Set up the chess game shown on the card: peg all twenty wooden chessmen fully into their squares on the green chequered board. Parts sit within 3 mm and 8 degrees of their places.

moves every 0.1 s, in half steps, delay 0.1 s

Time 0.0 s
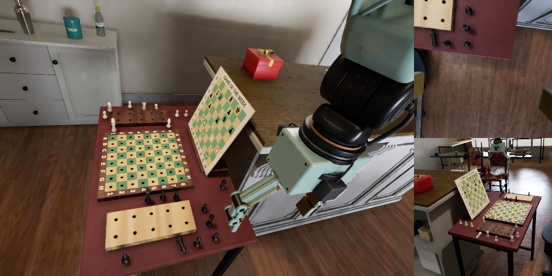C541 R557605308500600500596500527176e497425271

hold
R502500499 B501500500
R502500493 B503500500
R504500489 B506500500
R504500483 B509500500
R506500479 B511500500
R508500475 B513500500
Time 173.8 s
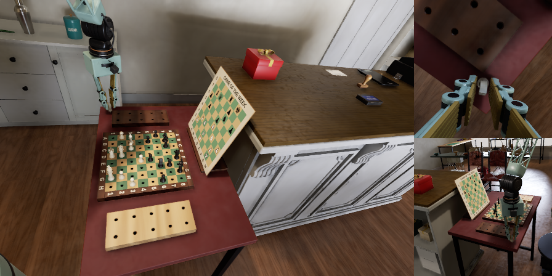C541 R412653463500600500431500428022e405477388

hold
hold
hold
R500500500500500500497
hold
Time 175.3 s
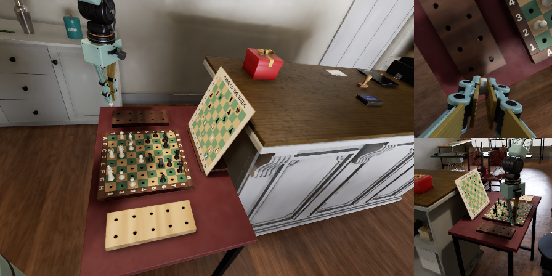C541 R421632447499600502473502404010e409459368

R549496415496428498500
R549498415496428498500
R549500415496428498500
R547502419496430498500
R547502419496430498500
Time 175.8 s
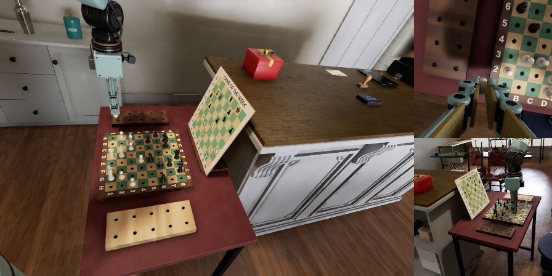C541 R434631425499600502538502408010e416451356

R545502420497432497500
R545500420497432497500
R547500419497432497500
R547502419496432498500
R545504420496432498500
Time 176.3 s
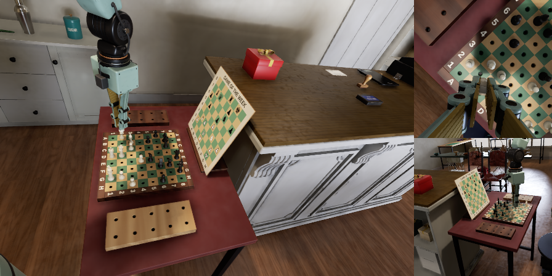C541 R447631401499600502589502454010e425445342

R545506423497434497500
R544512424497434497500
R544518421496434495500
R538524434496442495500
R528524453496458498500
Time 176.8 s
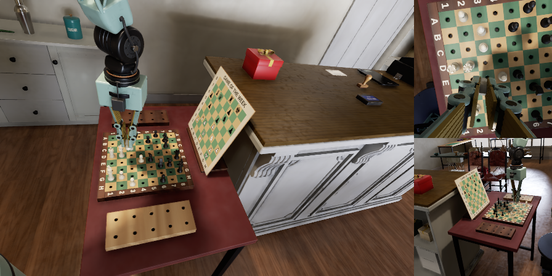C541 R458634381499600502599501513010e434443335

R517520473496476498500
R508510488
R502502496499498498500
hold
hold
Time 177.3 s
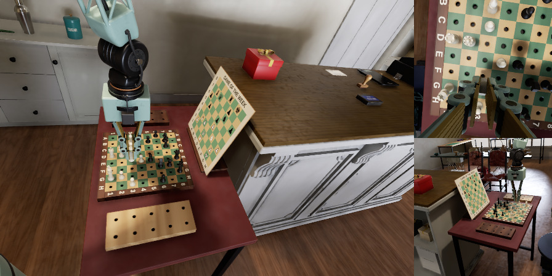C541 R461637375500600500596500528010e436444335

hold
R498516501
R498534501
R498548501
R500548500
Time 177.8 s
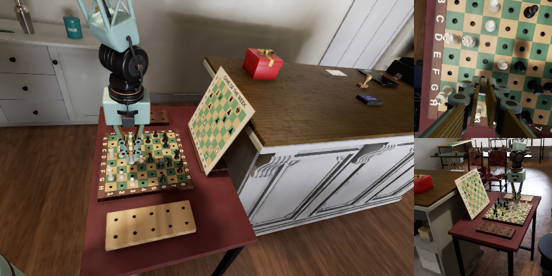C541 R461643376499600500596501528010e439448341

R500538500
R500528500
R499522498
R500522500
R500514500
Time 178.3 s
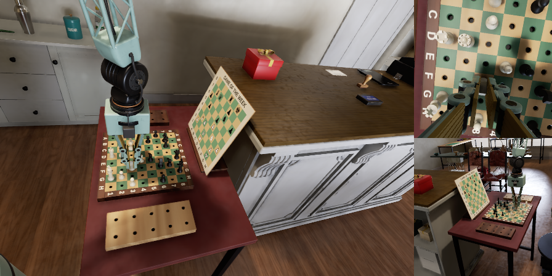C541 R461650376500600500596500528010e443453347

hold
hold
R500506500500500500510
R500502500500500500508
hold
R500498500
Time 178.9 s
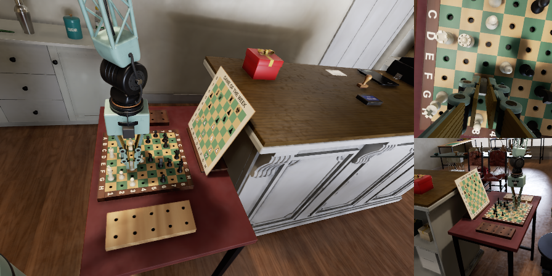C541 R461650376500600500596500528012e443453347

R500480500
R502456499
R502428499
R500408497
R499398496
